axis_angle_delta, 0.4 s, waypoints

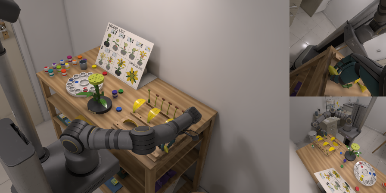R 405 -160 30, 5 16 -99, -92 39 2, 15, tips 12 27 105, 19 56 107, 4 54 106. Base. Camera -238 -669 1022, 54 55 -64, 71 -70 0

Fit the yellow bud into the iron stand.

position: 0.0 0.0 5.4; gripper: 0.1; thumb: 0.1 0.7 -0.2; index: 0.0 -0.4 -0.1; middle: 0.0 -0.4 -0.1
base: 0.0 0.0 0.0
